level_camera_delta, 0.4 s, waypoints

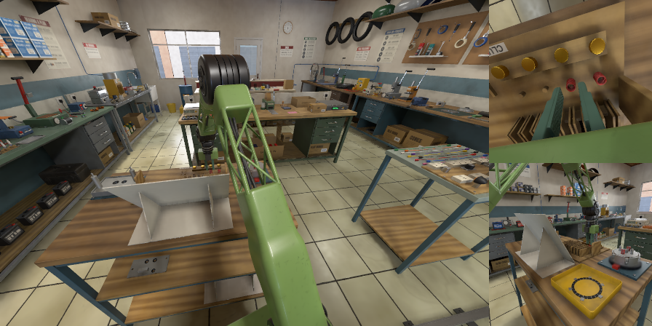R -214 583 842, 0 100 0, 99 0 16, 27. Base. Head -22 32. Camera 623, 0 54 84, 100 0 0

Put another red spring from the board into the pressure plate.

R501522501 B500500500
